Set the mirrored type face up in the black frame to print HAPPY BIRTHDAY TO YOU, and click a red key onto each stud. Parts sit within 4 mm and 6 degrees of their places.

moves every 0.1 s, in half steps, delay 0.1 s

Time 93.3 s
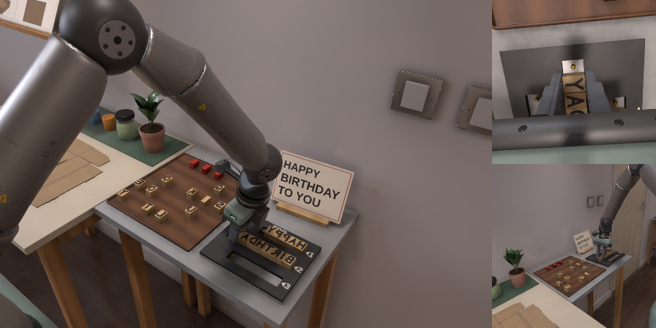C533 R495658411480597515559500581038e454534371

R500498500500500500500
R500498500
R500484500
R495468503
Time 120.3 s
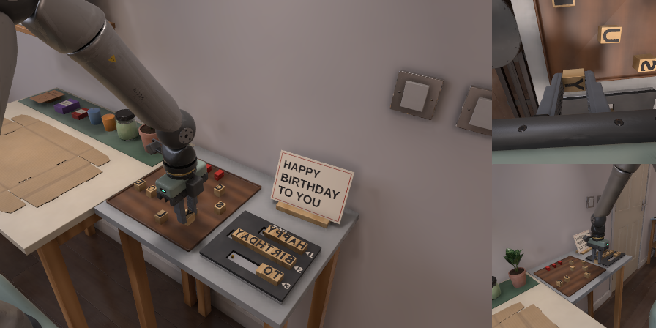C533 R470648412502600504558496581025e427520371

R580500444501502497500
R580500444
R580500444502500499500
R578502445503500498500
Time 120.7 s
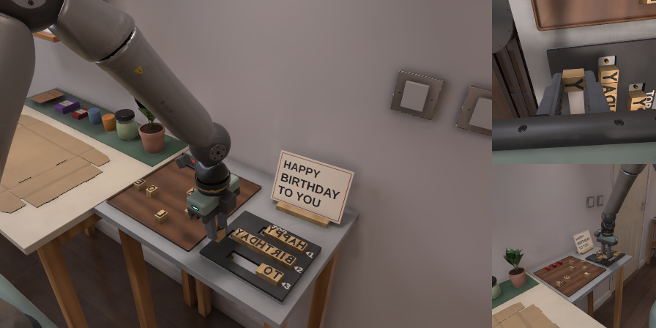C533 R488648399503600505559494581025e436522366

R567506452
R551510465
R531512478
R517512486502500499500
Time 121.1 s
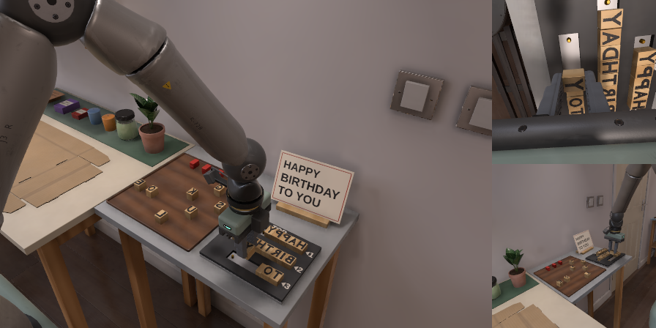C533 R502650390504600506559493580025e444524364

hold
hold
hold
hold
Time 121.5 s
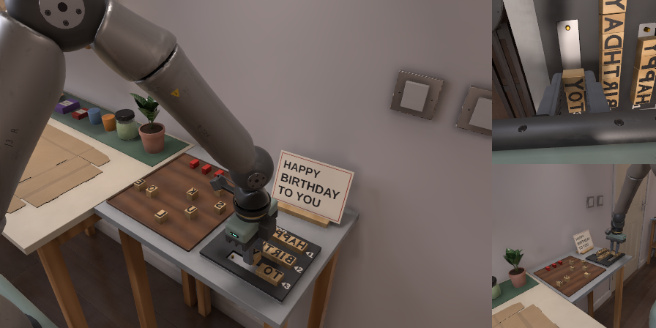C533 R503651388505600507559492580025e445524363

R503516501
R503530498
R502528496
R500520496498500501500
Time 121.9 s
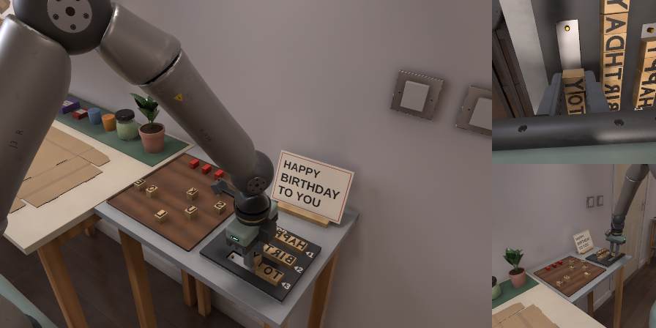C533 R504655388504600507559492580025e448527365

R502514499493500504500
R503512501487500509513
R501506502
R500502500497500502500
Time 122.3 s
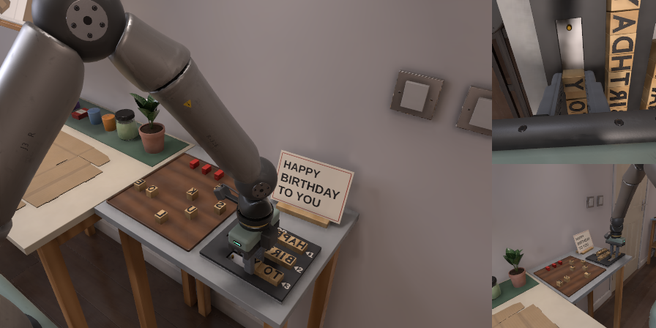C533 R504658388500600500559499581036e449530369

hold
R500496500
R500482500
R496468505
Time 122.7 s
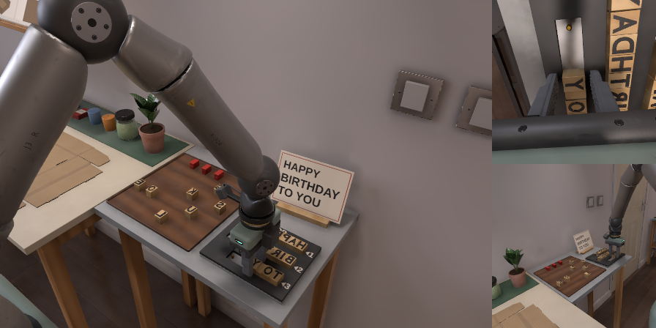C533 R504658388500600500559500581038e448529369

R476466522
R456470543
R440480558
R432492565
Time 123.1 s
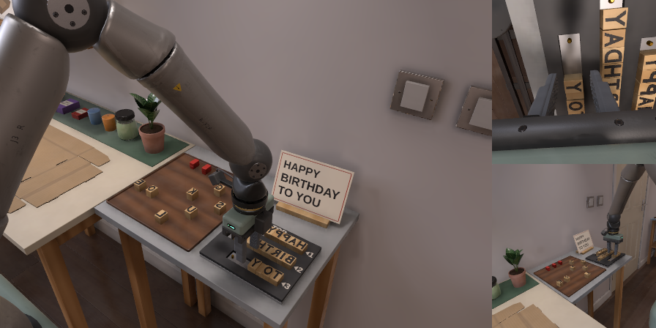C533 R497651394500600500559500581038e440525370

R430498569500502500500
R430500569
R427500568
R427500568
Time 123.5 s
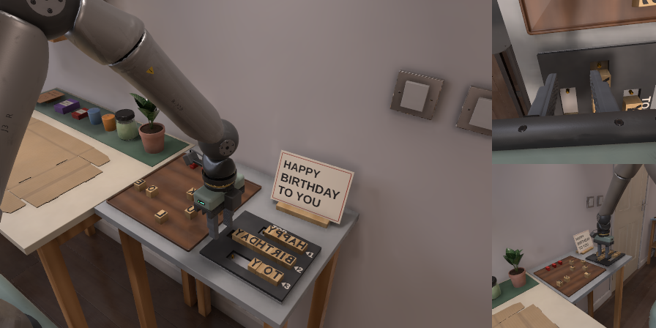C533 R482650410500600500560500580038e430524376

R429500570
R430502569
R430500569500502500500
R429500567
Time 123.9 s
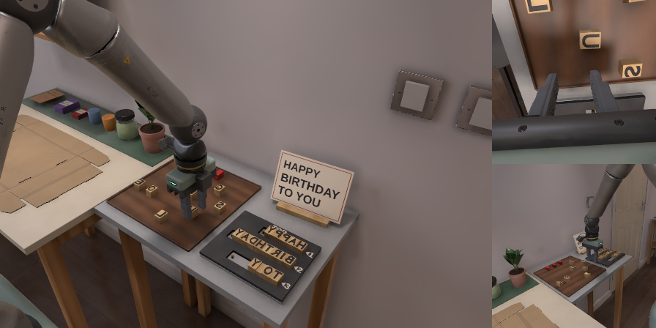C533 R466650425500600500560500580038e421525382

R427500568
R429500570
R430502569
R431504566
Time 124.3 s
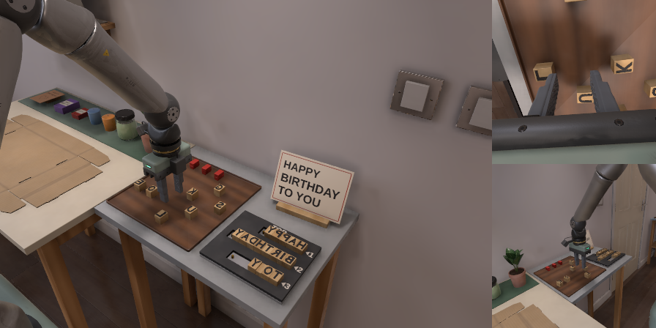C533 R450650440500600500561500579038e413528388

R441508557
R454514544500502500500
R472514527
R485512514
